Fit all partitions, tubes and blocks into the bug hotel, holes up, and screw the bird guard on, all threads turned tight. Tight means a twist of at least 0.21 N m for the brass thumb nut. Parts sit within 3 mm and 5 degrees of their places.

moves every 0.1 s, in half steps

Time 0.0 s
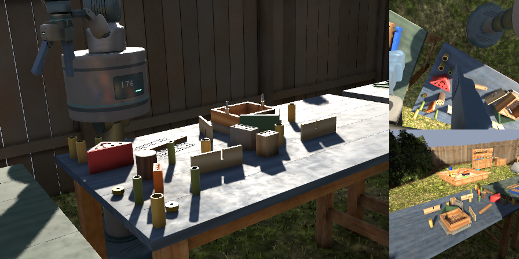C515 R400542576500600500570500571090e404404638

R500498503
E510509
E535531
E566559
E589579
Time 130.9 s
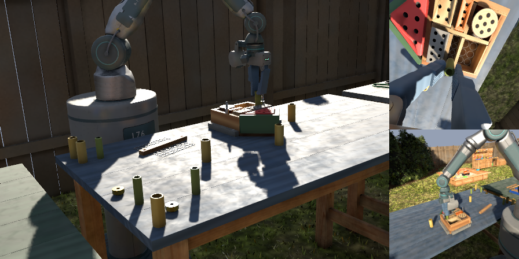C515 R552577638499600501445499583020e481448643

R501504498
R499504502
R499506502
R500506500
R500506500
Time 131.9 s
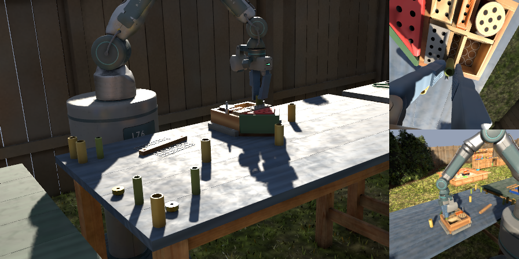C515 R553581638499600501445498583020e484450643

R497508501
R498508499
R498508499
R498508499
R497506501
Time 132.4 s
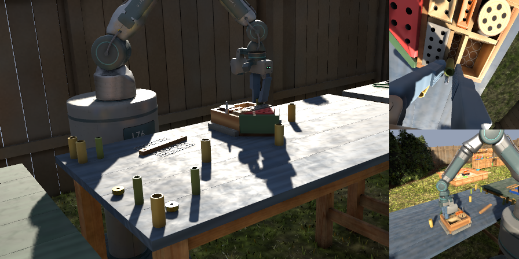C515 R553584638499600501445498583020e485452643

R497504501
hold
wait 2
R497498501500500500510
R496496502500500500505
hold
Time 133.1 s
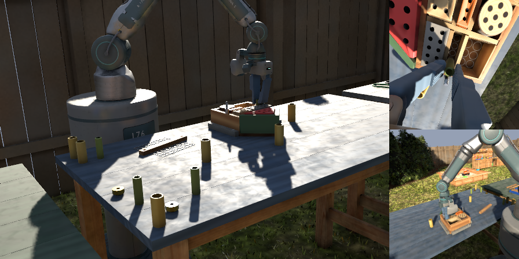C515 R553585638499600501445498583024e486452643

R497496501
hold
hold
hold
hold
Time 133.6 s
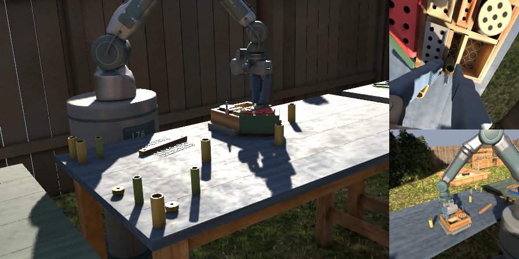C515 R553585638499600501445498583025e486452643

hold
R496476499
R492454497
R480442487
R462448470500500500508
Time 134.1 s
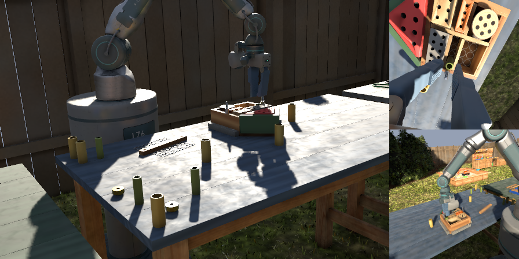C515 R550576637499600501445498583025e481448643

R438458449
R416466431
R401478421
R393486419
R389494418
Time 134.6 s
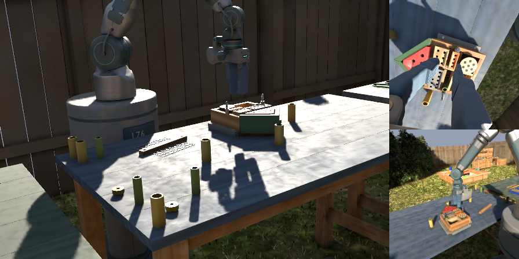C515 R528570619500600502445498583033e465439636

R388496420
R386498423
R384498425497500501500
R383498426
R382498428
